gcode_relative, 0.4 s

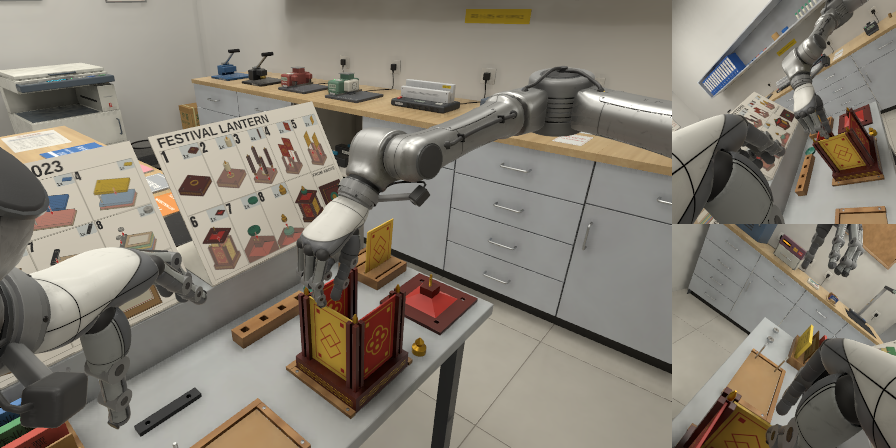R 586 72 182, 1 11 -99, 2 99 11, 4, tips 16 36 134, 17 66 135, 7 46 77, -11 44 71. L 522 352 304, 17 -29 -94, -48 81 -34, 104, tips 9 10 133, 25 -112 135, 6 -113 135, -11 -113 131. Base. Camera 187 463 584, 63 -64 -45, -72 -69 -2

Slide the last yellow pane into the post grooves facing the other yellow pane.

T1 G91 G1 X17.1 Y-35.5 Z28.4 A-0.5 B0.4 C-9.2 S4.0
T1 M100 (middle) 0.1 0.6 2.4
